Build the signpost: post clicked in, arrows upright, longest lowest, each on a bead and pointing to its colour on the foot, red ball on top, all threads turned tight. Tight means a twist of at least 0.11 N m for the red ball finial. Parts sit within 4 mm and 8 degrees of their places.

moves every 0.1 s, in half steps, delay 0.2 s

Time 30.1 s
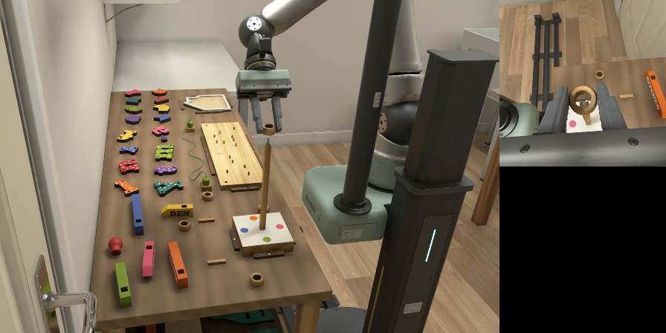C528 R516595472515571431402500478030e582514545

R500538500
R500546502
R500554500
R500568500
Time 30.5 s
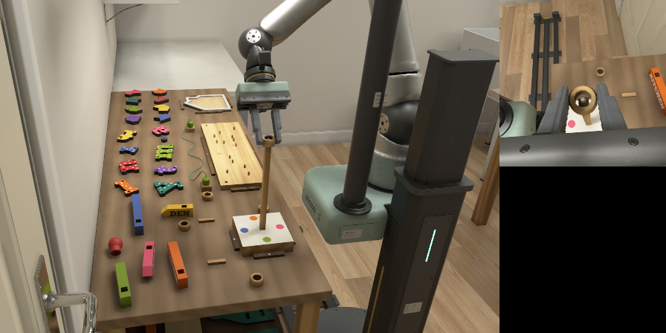C528 R517604472516571431402500478030e576517548

R500582502
R500588500e432544535
R500590500502500500500e430550534
R500592502
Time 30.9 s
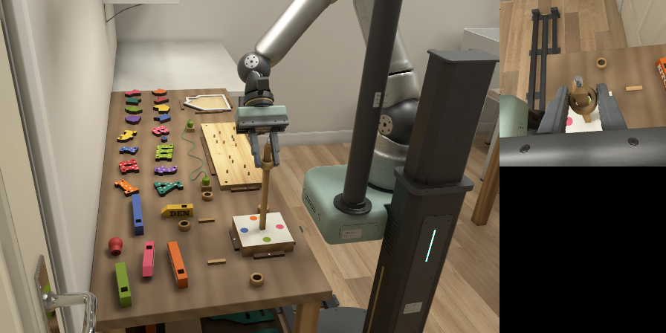C528 R516620472516570431402500478030e563524556

R500592502
R500586500
R500578500
R500564500
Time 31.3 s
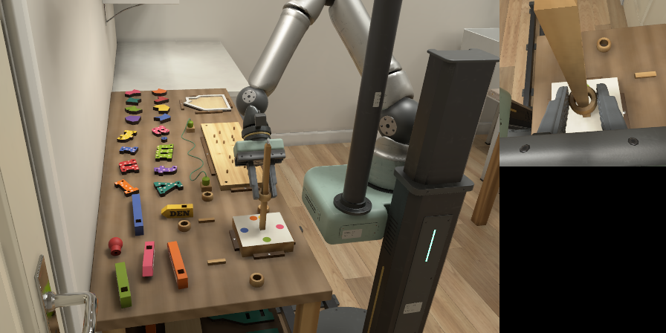C528 R517640472516570431403500478030e548537561

R500552500
R500538500
R500524500
R500512502
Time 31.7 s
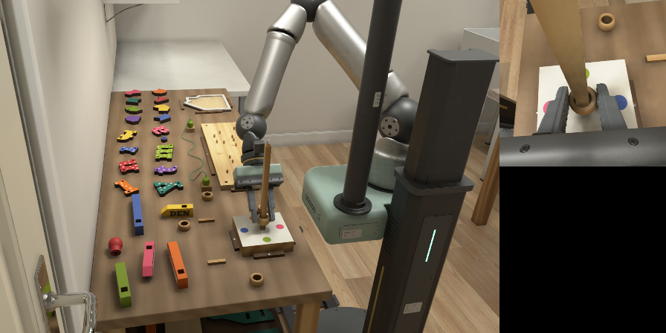C528 R517654472516571431403500478030e540545563

hold
hold
R500502500500500500517
hold
